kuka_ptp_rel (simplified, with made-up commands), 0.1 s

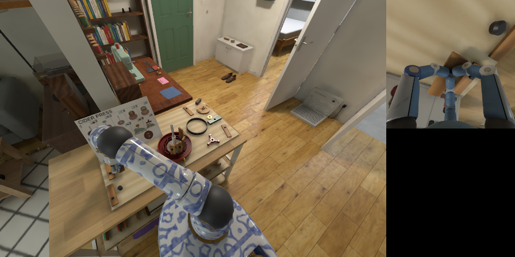R joints -31 64 -10 71 14 46 -71, 574 253 54, -1 2 -100, 4 100 2, 8, tips 0 -12 131, 11 6 132, -11 5 132. Torso joints 593. Base. Camera 5 109 854, 55 -36 -75, -55 -83 0

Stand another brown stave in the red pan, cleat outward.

PTP_REL {A1 1.82, A2 -3.04, A3 0.76, A4 5.93, A5 2.00, A6 -2.42, A7 0.63}
GRIP(0.0)
